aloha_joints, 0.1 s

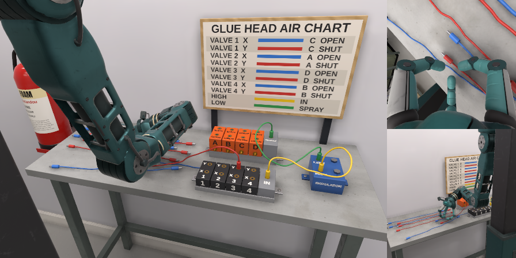R joints 5 10 83 68 -108 86, 398 138 31, -11 46 -88, 21 -86 -47, 29, tips 0 -23 136, 20 11 137, -20 12 136. Torso joints 766. Base. Camera -189 -326 534, 80 35 -48, 37 -93 -5
[0.080, 0.179, 1.449, 1.189, -1.883, 1.504, 0.20, 0.000, -0.023, 0.136, 0.020, 0.011, 0.137, -0.020, 0.012, 0.136, 0.766, 0.000, 0.000, 0.000]

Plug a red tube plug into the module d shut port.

[0.059, 0.160, 1.462, 1.180, -1.845, 1.513, 0.16, 0.000, -0.019, 0.136, 0.016, 0.009, 0.137, -0.016, 0.010, 0.136, 0.766, 0.000, 0.000, 0.000]
